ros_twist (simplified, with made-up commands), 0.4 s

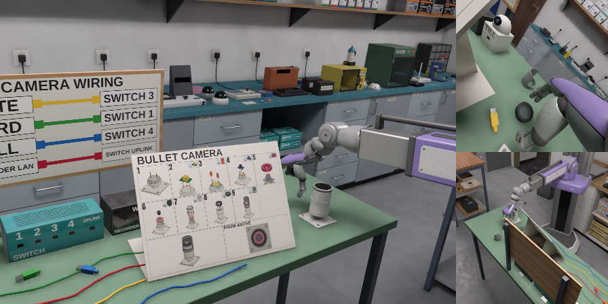R 721 -200 80, 2 -1 -100, 98 -19 2, 70, tips 15 5 122, 24 90 123, 7 90 123, -8 32 79, -18 32 70. Base. Camera 300 890 604, 47 -81 -35, -85 -53 8

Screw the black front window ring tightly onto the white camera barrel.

twist: {linear: {x: 0.059, y: -0.038, z: -0.047}, angular: {x: 0.01, y: 0.04, z: 0.86}}
gripper: {position: 0.070}
thumb: {thumb_x: 0.000, thumb_y: 0.000, thumb_z: 0.000}
index: {index_x: 0.000, index_y: 0.000, index_z: 0.000}
middle: {middle_x: 0.000, middle_y: 0.000, middle_z: 0.000}
ring: {ring_x: 0.000, ring_y: 0.000, ring_z: 0.000}
little: {little_x: 0.000, little_y: 0.000, little_z: 0.000}
cmd_vel: {linear: {x: 0.000, y: 0.000}, angular: {z: 0.000}}
